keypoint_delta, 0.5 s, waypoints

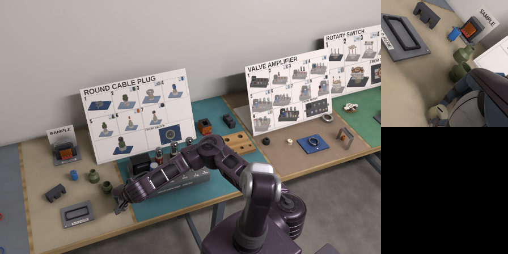R -202 1145 788, 0 100 0, -67 0 74, 8, tips 13 24 104, 13 52 105, 6 37 59, -8 34 52, -17 33 48. Base. Camera 1162, 3 69 72, 100 -4 0

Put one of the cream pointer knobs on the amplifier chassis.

R499500500500500511502500488t501511496i501488496m500500495r500500497l500500497 B500500500
